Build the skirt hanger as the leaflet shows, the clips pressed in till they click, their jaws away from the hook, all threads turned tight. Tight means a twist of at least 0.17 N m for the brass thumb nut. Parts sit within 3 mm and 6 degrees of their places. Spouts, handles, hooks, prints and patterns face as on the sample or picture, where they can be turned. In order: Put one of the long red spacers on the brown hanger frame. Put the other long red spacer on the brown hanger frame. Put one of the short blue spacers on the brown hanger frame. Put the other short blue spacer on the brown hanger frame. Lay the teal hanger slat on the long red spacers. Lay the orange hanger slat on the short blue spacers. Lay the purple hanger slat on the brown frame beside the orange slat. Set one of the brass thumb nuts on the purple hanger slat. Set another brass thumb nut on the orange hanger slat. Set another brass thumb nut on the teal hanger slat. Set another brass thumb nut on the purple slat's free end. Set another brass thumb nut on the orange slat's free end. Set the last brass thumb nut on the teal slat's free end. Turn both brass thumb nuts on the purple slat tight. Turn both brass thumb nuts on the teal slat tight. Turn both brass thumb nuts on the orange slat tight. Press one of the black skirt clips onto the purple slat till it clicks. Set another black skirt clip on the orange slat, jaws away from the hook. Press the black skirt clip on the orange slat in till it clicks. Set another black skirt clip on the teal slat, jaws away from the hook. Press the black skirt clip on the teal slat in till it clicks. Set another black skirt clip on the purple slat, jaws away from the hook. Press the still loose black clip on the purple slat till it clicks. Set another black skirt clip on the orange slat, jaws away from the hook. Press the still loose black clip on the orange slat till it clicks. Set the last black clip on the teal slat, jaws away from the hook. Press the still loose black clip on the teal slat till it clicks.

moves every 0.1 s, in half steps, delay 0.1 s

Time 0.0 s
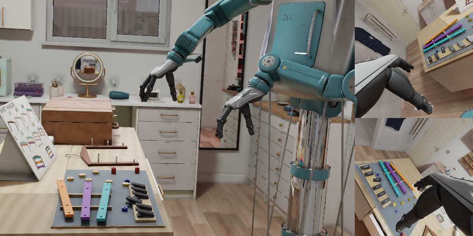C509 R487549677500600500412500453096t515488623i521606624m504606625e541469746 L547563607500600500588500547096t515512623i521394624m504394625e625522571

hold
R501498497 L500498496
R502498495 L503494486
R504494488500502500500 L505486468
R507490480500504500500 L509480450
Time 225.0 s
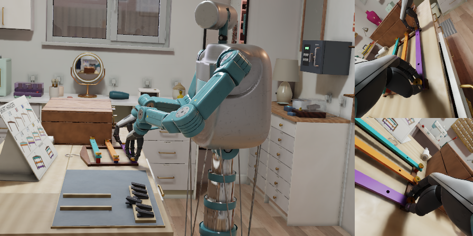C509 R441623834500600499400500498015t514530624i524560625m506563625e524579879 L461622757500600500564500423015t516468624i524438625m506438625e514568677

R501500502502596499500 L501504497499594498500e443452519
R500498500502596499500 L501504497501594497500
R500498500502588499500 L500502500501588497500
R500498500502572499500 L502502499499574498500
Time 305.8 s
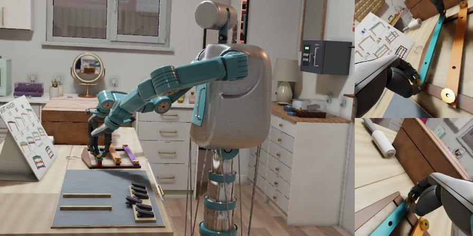C509 R408616815500600500456500590015t515531624i524560625m506563625e483571832 L428616738500600500589500455015t515469624i524439625m506437625e492534680

L498502501500516500500
hold
hold
Rt502514496i499494498m500492497 Lt499485495i499506498m500508497
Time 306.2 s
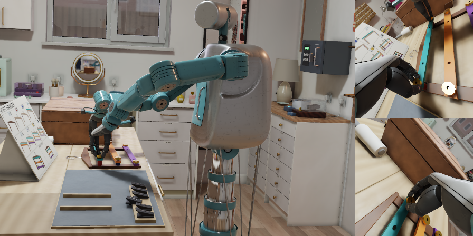C509 R408616815500600500468500595015t515531624i524560625m506563625e481568826 L428616738500600500583500444015t515469624i524439625m506437625e490530681

R499500498500492500500t501507498i500497499m500496498 L498502501500494500500t499493498i500503499m500504498
R499498498500484500500t500499500i499500500m500499500 L498502501500484500500t501500500i500499500m500501500
R500498500500464500500i500501500m500501500e514520542 L498502501500464500500t500501500m500499500
R500498500500440500500t500498500i500501500m500501500 L498500501500442500500t501501500i500498500m500498500
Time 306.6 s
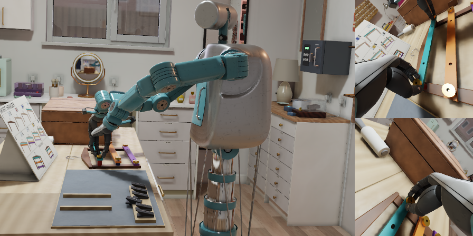C509 R408616815500600500460500592018t515530624i524562625m506564626e481569828 L428616738500600500587500450018t515470624i524438625m506437625e491531680

R503498501500416500500t500498500i500502500m500502500 L497498499501418502500t500502500i500497500m500498500e501538515
R503500501500398500500t499497500i500503500m500503500 L497496499501400502500t500503500i500496500m500497500
R501500502500388500500t500493500i500508500m500507500 L496494501501392502500t500506500i500493500m500494500e482534556
R501500502499386498500t500495500i500508500 L496496501501392502500i500494501
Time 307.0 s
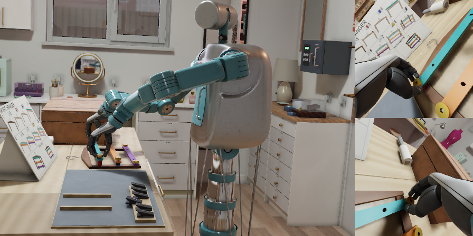C509 R408616815500600501414499550024t515527624i524565625m506566626e487574844 L428616738501600501600499508024t515473624i524435625m506433625e491538683

R501500502499386498500i500506500 L497498499499392503500e477528588
R500500500497386499500i500502500 L500502500498392501500t500502500
R501500502497392499500 L501502502498396501500i500499500
R497500503498398501500 L501502502500402500500
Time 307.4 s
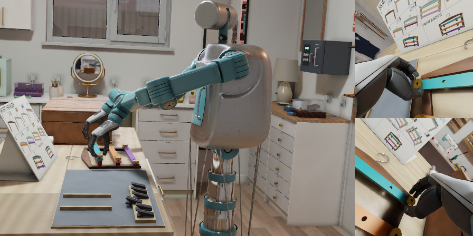C509 R409616815501600501404501472034t515523624i524572625m506572626e490571863 L427616738500600501566500575033t515477624i524429626m506428625e487544699

R495500504498412501500 L500502500500416500500
R495498504498430501500 L502502499499434498500
R498498501497458499500 L502502499500460500500
R499500498498482501500 L500500500500484500500
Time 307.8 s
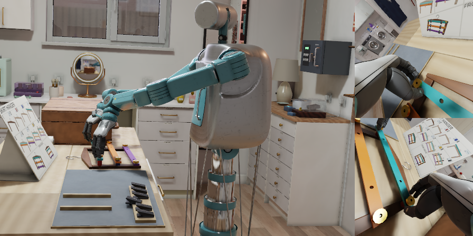C509 R408616815500600501435500424034t515522624i524572625m506572626e486563867 L427616738500600501516499599034t515477624i524429625m506428625e487548719

L500500500
R500500500500500500500 L501500502500500500500
hold
hold
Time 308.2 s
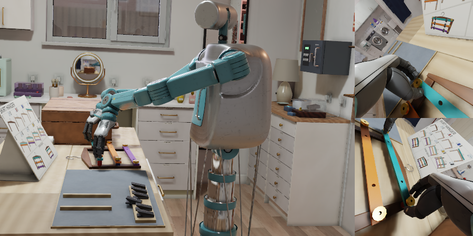C509 R408616815500600500438500421034t515522624i524572625m506572626e485563867 L427616738500600501512499599034t515477624i524429625m506428625e487548722

Rt500503500i500497500m500495499 Lt500497500i500504500m501504500
Rt500509500i500491500m500490499 Lt500491500i500510500m501509500
Rt500501500i500499500m500499499 Lt500498500i500502500m500501500
Rt501506499i499498499m500498499 Li500502500m500501500
Rt500501500i500497500m500498500 Lt500498500i500505500m500504500
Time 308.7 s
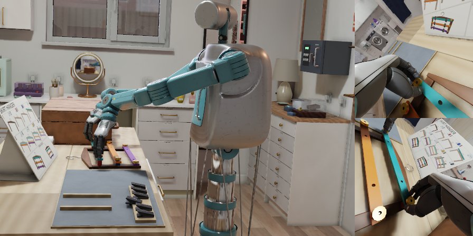C509 R408616815500600500438500421023t515528624i524566625m506565625e485563867 L427616738500600501512499599022t515472624i524435626m507434625e487548722

Rt500503501 Li500506500m500505500
Rt500497501m500497501 Lm500505500
Ri500496500m500496500 Lt500496500i499501499m500503499
Rt501506498i499498499m500498499 Lt501494499i499505499m500503499
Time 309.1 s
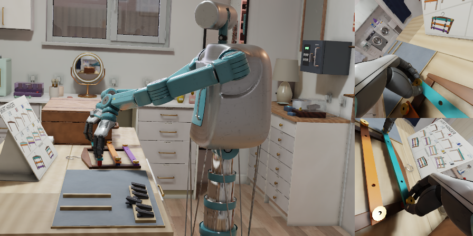C509 R408616815500600500438500421021t515527625i524563625m506563625e485563867 L427616738500600500512499599019t515471624i524437626m507437626e487548722

Rt501511497i499496499m500497498 Lt501488496i499509497m499506497
Rt501513497i499496499m500496498 Lt501488496
Rt501512497i499495498 Lt501488496i498510497m500507497
R500500500500506500500t501512497i499494498m500494498 L500498500500506500500i498509498m500506498e495494493
R500500500500522500500t501512497i499493498 L500498500500520500500t502488497e496494472
R500500500500542500500t501513497 L498500501500540500500
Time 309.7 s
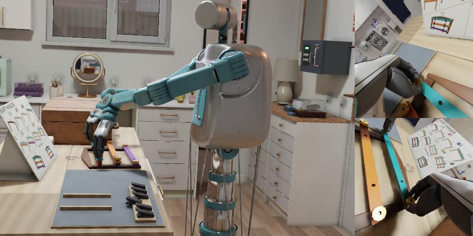C509 R408616815500600500437500422017t515530624i523562625m506562625e485563867 L427616738500600501514499599016t515470624i524438626m506438625e487547721

R500500500500568500500 L498500501500566500500
R500500500500588500500t502514496m500494498e525536486 L500500500500584500500e501488406
R499500498500598500500t503515496i499493498m500493498 L500500500500592500500
R499500498500602500500t503516495i499492497m500492497 L500500500500594500500t500486496i498509497
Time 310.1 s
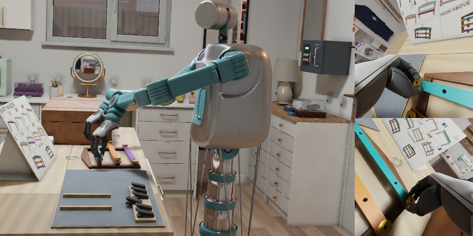C509 R408616815500600500410500456017t514530624i524562625m506562625e489567867 L427616738500600500554500584016t516470624i524439626m506439625e487546707

R499500498500602500500 L501500502501596497500t500484495i498510496m500506497e515474415
R499500498500602500500 L503500501501596497500t500483495
R499500498500602500500 L503502501499596498500t500482494i498511496m500507497e517470432
R499500498501602502500 L501502502500596500500
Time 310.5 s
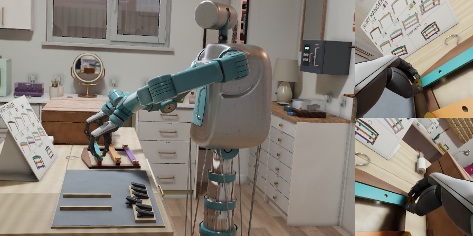C509 R408616815500600500404501527016t514530624i524562625m507562625e490574854 L427616738500600500595500531015t515470624i525439626m506439625e489541689

R499500498502602499500 L500502500501596497500
R499500498502598499500 L502502499501592497500e502458476
R499500498502578499500 L500502500502574499500
R499498498500554500500 L500502500500550500500
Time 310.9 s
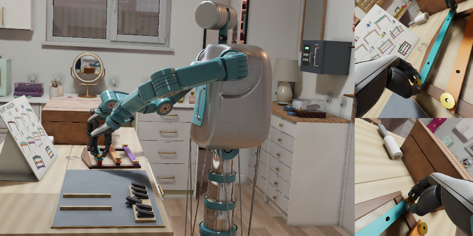C509 R408616815500600500445500584016t514530624i524562625m507562625e484572834 L427616738501600500593499464015t515469624i525439626m506439625e492534680

R502498499499528498500 L498502501500526500500
hold
hold
R499500498
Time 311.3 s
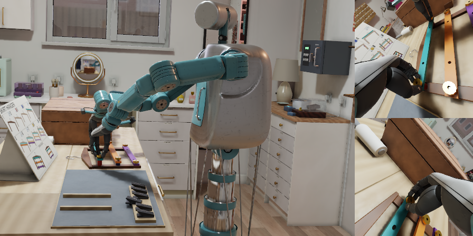C509 R408616815500600500468500595016t515531624i524562625m507562625e481568826 L427616738500600500583500444015t515469624i525440625m506439625e490530681

hold
Rt503516495 Lt501484495i497510497m500507498
R499500498500496500500t501507498i499496499m500496498 L501502502500496500500t501492498i499505499m500503499
R499498498500490500500t500499500i500501500m500499500 L501500502500488500500t500500499i501500500m500499500
R499498498500472500500m500501500 L501502502500472500500t500501500i500499500
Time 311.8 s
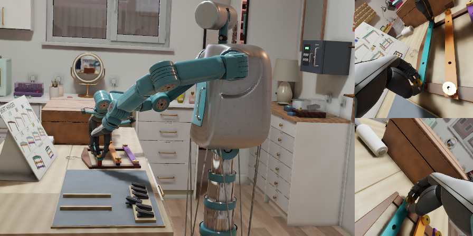C509 R408616815500600500466500594017t515530624i524563625m507563625e481568826 L427616738500600500584500445016t515470624i525439626m506439625e490530681

R500498500500450500500t500498500i500501500m500502500e520526554 L501502502500450500500t500501500i500498500m500498500e506528500
R501500502500424500500t500498500i500501500m500502500 L500498500500424500500t501501500i500497500m500498500
R501500502500404500500t500497500i500503500m500503500 L498496501499402503500t501502500i500496500m500497500
R503500501500392500500t500494500i500506500m500507500 L498496501499390503500t501507500i499491499m500493499e486538552
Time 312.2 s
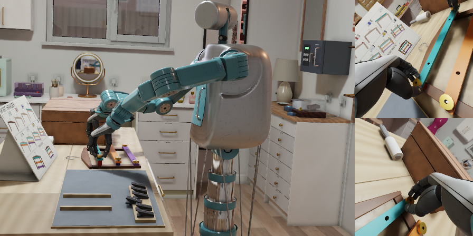C509 R408616815500600500430500572022t515528624i524565625m507565625e485573836 L428616738501600500599499484021t515472624i525437626m506436625e491535681

R503498501500386500500m500506500 L498496501499386503500t500505501m500492500
R501500502500386500500i500504500e518480604 L496496501499384503500m500495500e478528589
R501502502497386499500 L498498501501384502500t500501500
R499500503497390499500 L500498500498388501500
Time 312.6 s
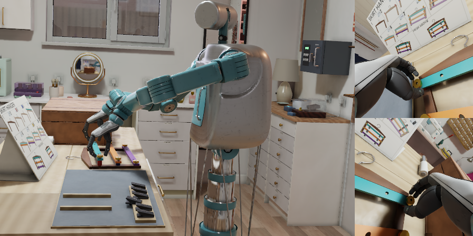C509 R408616815500600501400500499033t515523624i524570625m507571625e490574857 L427616738500600501580500560034t515478625i524429625m506428625e488543694

R499500503497396499500 L502502499498396501500
R497500503497406499500 L500502500500406500500e497508610
R495500504498424501500 L500502500500422500500
R496500501498446501500 L500500500500444500500
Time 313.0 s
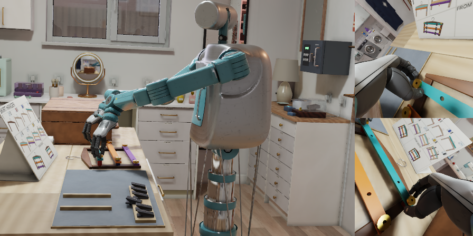C509 R408616815500600501425501434034t515523624i524571625m507571625e488565868 L427616738500600501520499598034t515478624i524428625m506428625e486547716

R500500500500472500500 L504502500499472498500
L502500499
hold
hold
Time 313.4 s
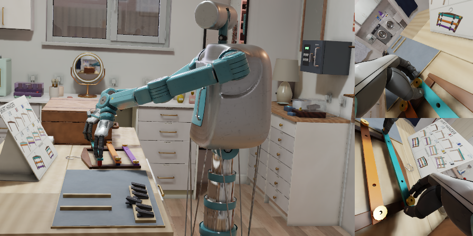C509 R408616815500600500438500421034t515523624i524571625m507571625e485563867 L427616738501600501501499600034t515478624i524428625m506428625e487546728

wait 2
Rt500504500i499496500m500495500 Lt500496500i499503500m500504500
Rt500510500i499491500m500490500 Lt500490500i499509500m500509500
Rt500502500i499500500m500499500 Lt500489500i500511500m500511500
Rt501507499i500497500m500497499 Lt500497500i500501500m500501500
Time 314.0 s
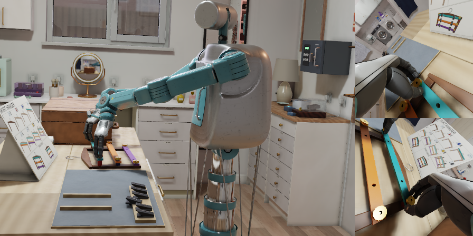C509 R408616815500600501438500421022t515528624i524566625m507566626e485563867 L427616738500600501502499600023t515472624i524434625m506434625e487546728

Rt501512496i500495498m499495497 Lt501493498i500501499m500502499
Rt502518495i499490498m499491497 Lt502487495i499503498m500505497
Lt502486495
Rm500492497 Lt501487496i499506499m500508497
R498500501500506500500i499493498 L499500498498506501500
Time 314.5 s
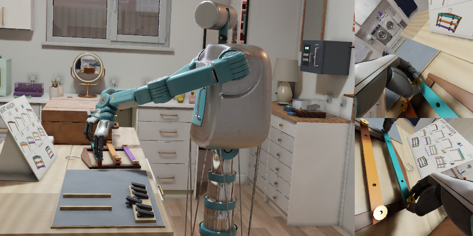C509 R408616815500600501438500421016t516533623i524563625m506565624e485563867 L427616738501600501502499600017t515468623i524436624m506435625e487546728

R498500501500524500500m500491497 L499500498498524501500
R500500500500546500500t500514495 L499500498500548500500
R500500500500572500500e527532498 L499500498502574499500t500488497i499504499m500506498e496496397
R500500500500592500500 L500500500502592499500t500486496i499505499m500507498
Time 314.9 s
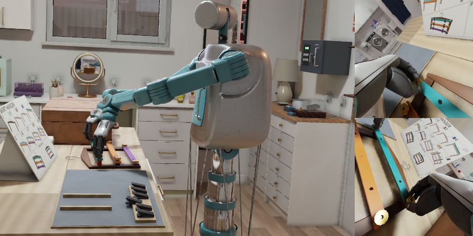C509 R408616815500600500430500429016t516533623i523563625m506564625e487564868 L427616738500600500513500599016t516468623i523437625m506436624e487547720

R500500500500602500500 L502500499500600500500t500484495i499506498
R500500500500604500500 L502500499500602500500t500485495e510476400
R498500501501602502500 L500502500499602498500
R498500501501602502500 L500502500499602498500m499508497
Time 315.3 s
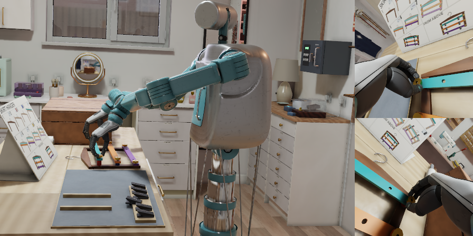C509 R408616815501600500401501485016t515533623i523563625m506565625e491572861 L427616738500600500570500571016t516468624i523437625m507436625e487544698

R499500503501602502500 L502502499501602497500e521470424
R498500501502602499500 L502502499501602497500
R498500501502602499500 L502504499501604497500e511460455
R498500501502594499500 L503504501502596499500
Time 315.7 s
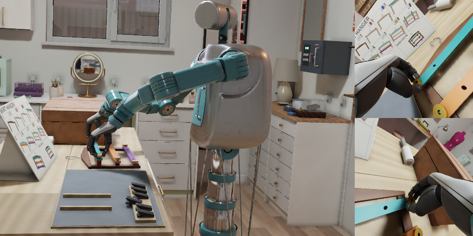C509 R408616815500600499422500563016t515532623i523562625m506564625e487575842 L427616738500600500600500498016t516467623i523437625m506436625e491538683

R501500502500572500500 L503502501502574499500t498486496
R501500502500546500500 L500502500500548500500
R500500500501522502500 L500502500500524500500
hold
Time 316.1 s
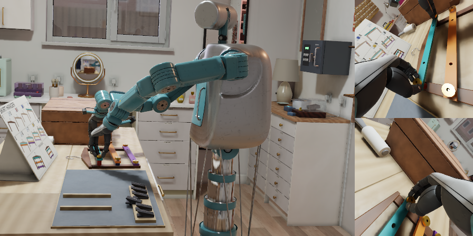C509 R408616815500600500465500594016t515532623i523562625m506564625e481569827 L427616738500600500585500447016t516468624i523437624m506436625e491530681

hold
R500500500500492500500t502513497i499495499m500492498 L500502500500492500500t499488496i500505499m500507497
R500500500500482500500t501505499i500498500m500497499 L500502500500482500500t500495499i500502500m500503499
R500498500500462500500t500499500i500501500m500501500 L501502502500462500500t500501500i500499500m500499500e504520499
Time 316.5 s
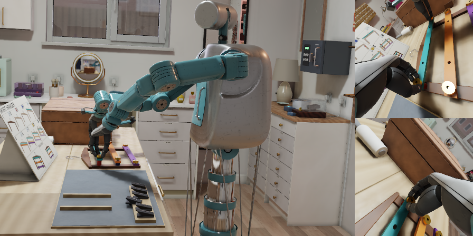C509 R408616815500600500467500595016t515532623i523562625m506564625e481568826 L427616738500600500583500444016t515468624i523437624m506436625e491530681

R500500500499442498500 L499502503500442500500
R501498502500416500500t499499500i500502500m500502500e530530587 L498500501500416500500t501502500i499498500m500499500
R501498502500398500500t499499500i500502500m500502500 L497496499501396502500t501502500i500498500m500498500
R503500501500388500500t499496500i500505500m500505500 L496494500501386502500t501505500i500496500m500496500e483536562
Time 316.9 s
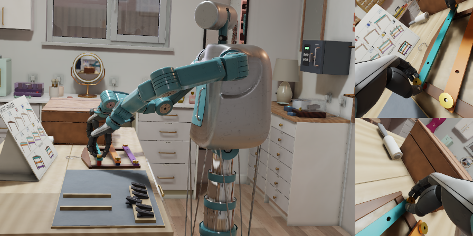C509 R408616815500600500432500574020t515530624i523564625m507566625e486574837 L427616738501600500598499481020t515470624i524435625m506434625e491536681

R501500502500386500500t500494500i500505500 L496496501501384502500t500508500i500493500m500495500
R501500502499384498500t500494500i500505500 L496498501499386503500t500506500i500495500e476528596
R501500502497386499500 L501502502498386501500i500498500m501498500
R501500502497392499500 L501500502498392501500
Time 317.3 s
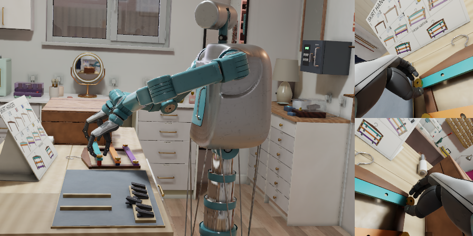C509 R408616815500600501400500501031t515524624i524569625m507571625e491573858 L427616738500600501581499559032t515477624i524429625m506429625e488543696

R499500503498398501500 L501502502500398500500
R496500501498412501500 L498502501500412500500
R496498501496430501500 L500502500500430500500
R496498500496456500500 L503500501498458501500
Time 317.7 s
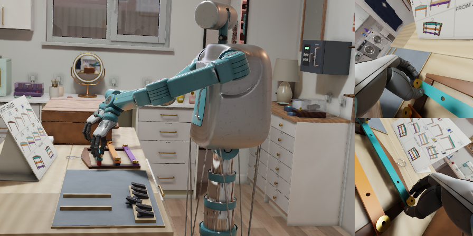C509 R409617816500600501420501440033t514523624i524571625m507571625e488565867 L427616738500600501528499596033t515477624i524429625m506429625e486547719

L502500499498482501500
R499498498500496500500
hold
R501500502 L500500500
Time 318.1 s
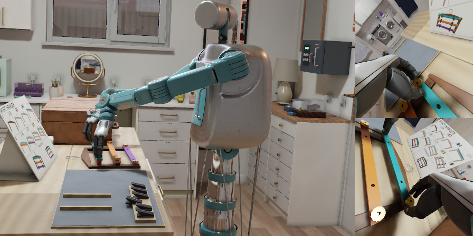C509 R408616815500600499439499421033t514523624i524571625m507571625e485563866 L427616738500600500501500600033t515477624i524429625m506429625e487547728

hold
hold
Rt501503500i500498500m500496500 Lt500497500i500502500m500504500
Rt501508500i500492500m500491500 Lt500491500i500508500m500509500
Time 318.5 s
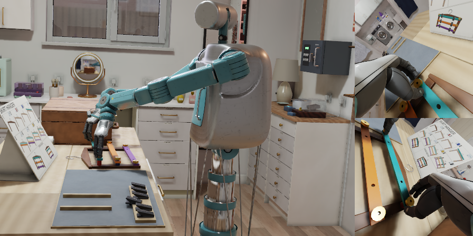C509 R408616816500600500438500421033t514523624i524571625m507571625e485563866 L427616738500600500502500600033t515477624i524429625m506429625e487547728

Rt501500500i500499500m500499500 Lt500490500i500510500m500510500
Rt501505499i500498500m500498499 Lt500497499i500501500m500501499
Rt501512497i499495499m500495498 Lt501492498i500500499m500501499
Rt501518495i499491498m499491497 Lt501486495i499502498m499504497
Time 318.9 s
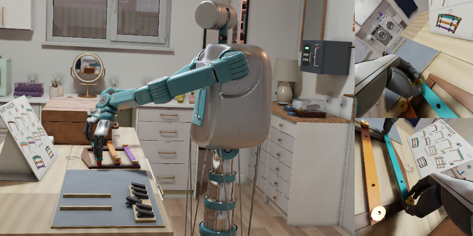C509 R408616816500600500438500421024t516528623i524567625m507566625e485563866 L427616738500600500502500600021t515472624i524435625m507436625e487547728

Rt501514496i499493498 Lt501485495i499505498
Rt501511497 Lt501485496i499506499m500507497
R500500500500506500500 L499500498500506500500t501487496
R500502500500522500500t501511497 L499500498500522500500e493498460
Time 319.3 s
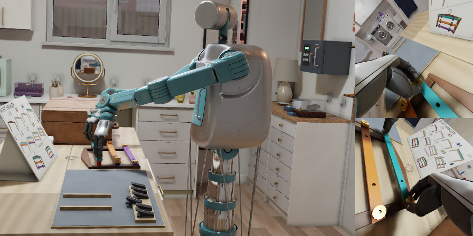C509 R408616816500600500438500421017t516532623i523564625m506563624e485563866 L427616738500600500502500600017t515468623i523436624m506436624e487547728

R500502500502544499500t501512497i499494499 L499502498500542500500t501486496i499507499m499508498
R500502500502568499500m500494498 L500502500499568498500i499507498
R500502500500586500500t501513496i499493498m500493498 L500502500499588498500
R499502498500598500500t501514496i499491498m500492498 L500502500502598499500e504482392
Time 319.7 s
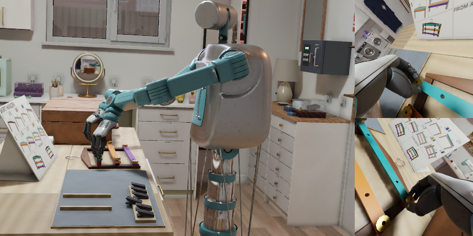C509 R408616816500600500414500449016t516533623i523565625m506563624e488566867 L427616738500600499538501593016t515468623i523436625m506438625e486547716

R499502498500602500500 L501504502502602499500t501484495i499507498
R497502499500602500500 L501504502501604497500
R498504501500602500500 L501504502499604498500e517474415
R498504501500604500500 L501504502502602499500
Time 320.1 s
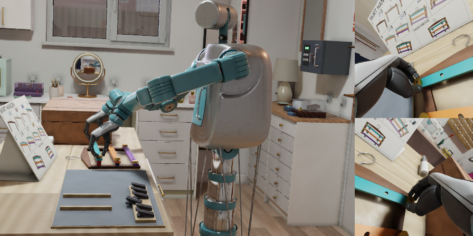C509 R408616815500600500402500518016t515532623i524564625m506562625e490573858 L427616738500600500589500545016t515468623i523436625m505438625e488543695

R498502501502604499500 L501504504501602497500e518468435
R498502501502602499500 L501506504501604497500
R498502501502596499500 L504506505501600497500e503458473
R500502500502578499500 L503506503502580499500
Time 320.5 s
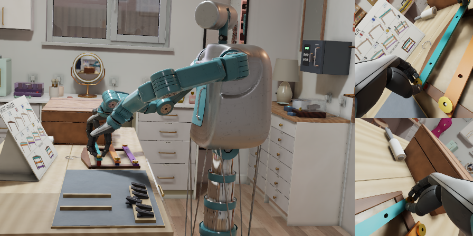C509 R408616815500600499439500579016t515531624i524563625m506562625e486574838 L427616738500600500597500474016t515468623i523436625m505438625e491536681

R500502500502554499500 L501504504502556499500
R502502499500526500500 L501504504500528500500t500485496i500508498
R502502499500508500500 L501504504500510500500
hold
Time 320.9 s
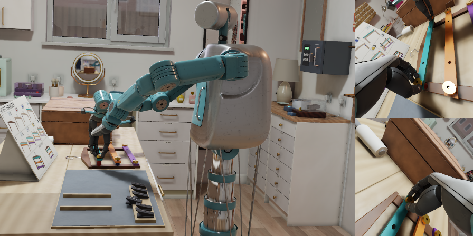C509 R408616815500600500468500595016t515532624i524563625m506562625e481568826 L427616738500600500583500444016t515468624i524436625m505438625e490529681

hold
R500502500500498500500m500494497 Lt501485495
R500502500500492500500t501507498i499497499m500497499 L501506504500494500500t500493498i499503499m500503499
R500502500500482500500t500499500i500501500m500499500 L501506504500484500500t500501500i500499500m500499500
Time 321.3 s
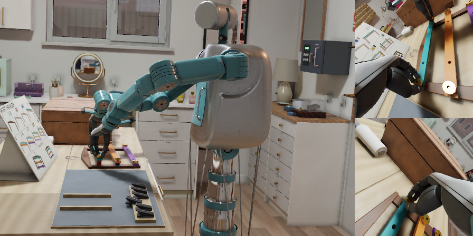C509 R408616815500600500467500594016t515532624i524564625m506562625e481568826 L427616738500600500583500444016t515468624i524437625m505438625e490529681

R500502500500462500500m500501500e515520541 L501504504502464499500
R500502500500442500500t499498500i500501500m500502500 L501504504502442499500t500501500i500498500m500499500
R500500500500416500500t499498500i500502500m500503500 L499500503500414500500t501502500i500498500m500499500e500540517
R498498501499396498500t499497500i500503500m500504500 L498496501501394502500t501503500i500496500m500498500
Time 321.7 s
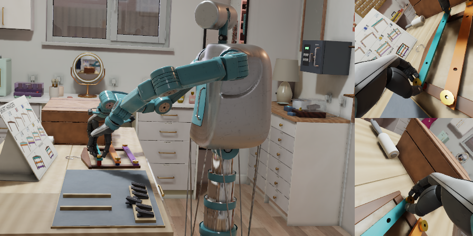C509 R408616815500600500439500579020t515529624i524565625m506564625e484572834 L427616738501600500596499473020t514470624i524435625m505435625e492534680

R500498500499388498500t500493500i500505500m500506500 L497494503500386504500t501506500i500494500m500494499e481534563
R500498500498386501500 L498496501499384503500t500506500i500496500m501494500
R500500500498386501500i500503500e514474599 L498498501499386503500e478528596
R499500503498386501500m501501500 L501502502500386500500i500499501
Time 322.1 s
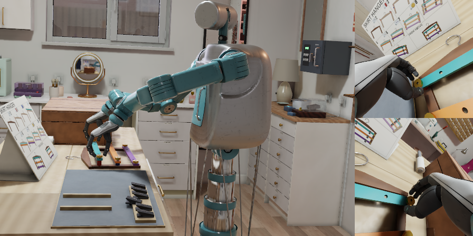C509 R408616815500600501401500511032t515523624i524570625m506570625e490575854 L427616738500600501586499550032t515476624i524430625m506429625e489542691

R497498503497392499500 L499500503500390500500
R496500501497398499500 L501502502500396500500
R496498501498414501500 L501502502498412501500
R496498501498432501500 L503502501498430501500
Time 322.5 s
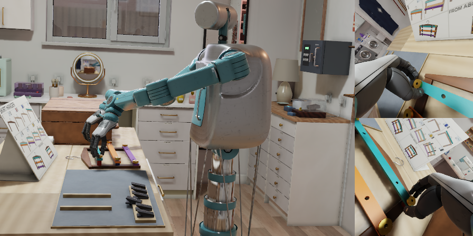C509 R408617815501600501416501447033t515522624i524571625m507571625e488566867 L426616738500600501536499593033t515477624i524429626m506429625e486547713

R498498501498456501500 L502500499498458501500
L502500499500482500500
hold
L499500498
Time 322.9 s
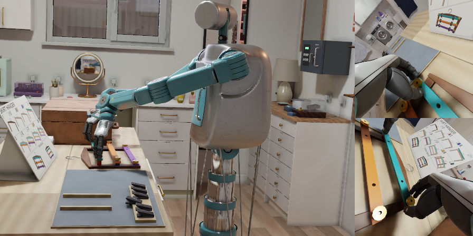C509 R408617815500600500438500421033t515522624i524571625m507571625e485563867 L427616738500600501502499600033t515477624i524429626m506429625e487547728

R498500501
hold
Ri500499500m500499500 Lt500499500i500502499m500501500
Rt500506501i500493500m500494500 Lt500494500i500506499m500506500
Rt500511501i500489500m500490500 Lt500489500i500506500m500511500
Rt500503500i500498500m500499500 Li500509500m500507500
